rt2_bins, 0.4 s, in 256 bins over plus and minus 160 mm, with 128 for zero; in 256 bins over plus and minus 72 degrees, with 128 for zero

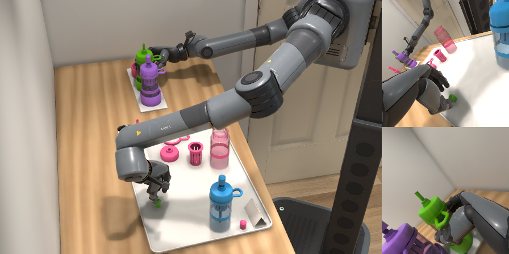R 669 39 88, 25 93 -26, 97 -26 0, 50, tips 17 11 124, 26 77 125, 6 79 125, -14 43 56. L 392 550 58, 1 0 -100, 0 100 0, 28, tips 17 -25 123, 26 -69 124, 6 -69 125, -13 -40 66. Camera -85 1511 1183, 28 -72 -64, -93 -37 0

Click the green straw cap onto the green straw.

0 128 128 128 128 128 128 161 128 128 128 128 128 128 128 128 128 128 128 128 129 128 107 128 128 128 181 128 128 128 128 128 128 128 128 128 128 128 128
